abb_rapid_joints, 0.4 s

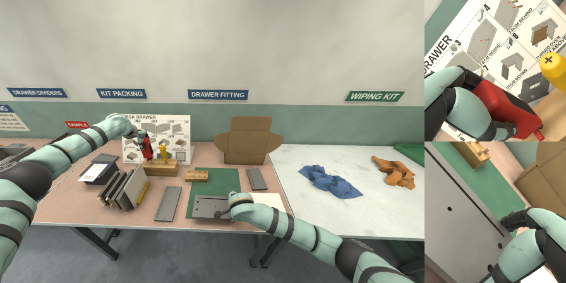R joints 41 29 -56 107 43 -102 100, 457 -69 37, 0 -2 -100, 100 1 0, 81, tips 13 -16 101, 17 92 102, 3 91 105. L joints 73 55 -63 55 91 -60 33, 682 362 190, 0 -1 -100, -100 0 0, 35, tips 13 -15 104, 16 -63 105, 3 -63 105. Torso joints 289. Base. Camera 127 4 630, 81 3 -59, 3 -100 0
T_ROB_R: MoveAbsJ [40.6,29.3,-56.2,106.5,43.4,-102.4,99.8], vmax, fine, tool0;
T_ROB_R: g_MoveTo 80.6;
T_ROB_R: Set_thumb [13.1,-16.5,100.6];
T_ROB_R: Set_index [17.2,92.2,102.0];
T_ROB_R: Set_middle [3.2,91.3,104.7];
T_ROB_L: MoveAbsJ [72.9,55.5,-62.7,55.0,91.2,-59.9,33.5], vmax, fine, tool0;
T_ROB_L: g_MoveTo 35.4;
T_ROB_L: Set_thumb [13.1,-14.8,104.5];
T_ROB_L: Set_index [15.7,-62.6,105.2];
T_ROB_L: Set_middle [2.9,-62.9,104.6];
Set_torso [288.8];
Set_base [0.0,0.0,0.0];

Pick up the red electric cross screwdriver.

T_ROB_R: MoveAbsJ [40.6,29.3,-56.2,106.6,43.4,-102.5,99.9], vmax, fine, tool0;
T_ROB_R: Set_thumb [12.1,0.4,104.5];
T_ROB_R: Set_index [17.2,76.7,106.1];
T_ROB_R: Set_middle [3.7,78.5,105.9];
T_ROB_L: MoveAbsJ [77.3,62.3,-62.3,69.0,92.8,-69.7,45.9], vmax, fine, tool0;
T_ROB_L: g_MoveTo 20.4;
T_ROB_L: Set_thumb [17.9,-59.2,83.5];
T_ROB_L: Set_index [17.0,-28.7,91.3];
T_ROB_L: Set_middle [4.4,-47.1,99.8];
Set_base [-0.1,0.0,0.0];
